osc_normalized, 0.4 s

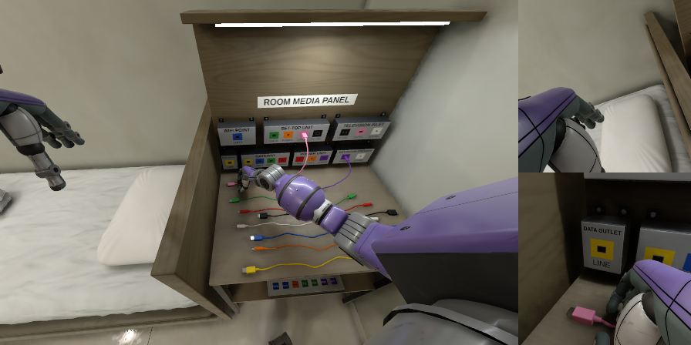R 595 -171 811, 21 49 -84, 94 -33 5, 15, tips 17 26 106, 17 68 107, 7 44 74, -10 40 66. L 468 152 1187, 0 0 -100, -100 0 0, 96, tips 15 12 123, 21 -106 124, 4 -106 125, -13 -107 122. Base. Head -27 46. Camera 131 -36 1376, 62 -31 -72, -45 -89 0

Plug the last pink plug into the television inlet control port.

[0.082, 0.037, -0.031, -0.012, 0.006, -0.001, 0.79, 0.000, 0.034, -0.007, -0.002, -0.025, -0.007, 0.000, 0.000, 0.000, 0.000, 0.000, 0.000, 0.000, 0.000, 0.000, 0.000, 0.000, 0.000, -1.00, 0.000, 0.000, 0.000, 0.000, 0.000, 0.000, 0.000, 0.000, 0.000, 0.000, 0.000, 0.000, 0.000, 0.000, 0.000, 0.000, 0.000]
